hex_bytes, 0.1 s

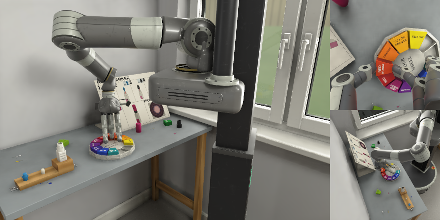R -255 491 1131, 3 99 -10, 26 -11 -96, 37, tips 0 -32 176, 30 103 173, 0 28 177, -30 106 172. Camera 541, 0 31 95, 100 -1 0

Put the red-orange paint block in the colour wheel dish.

8027FD824800800800DAB800800800800800800800800800800800800
